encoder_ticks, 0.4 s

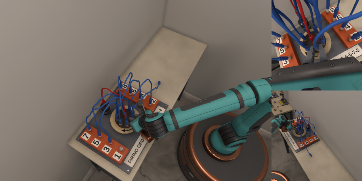R joints -23 -2 111 -42 58 -99, 690 128 128, 50 -40 -77, -63 -77 0, 16. Camera 625 523 1014, 8 -53 -84, -98 -17 2
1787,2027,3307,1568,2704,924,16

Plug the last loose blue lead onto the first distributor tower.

1788,2030,3313,1564,2698,931,0
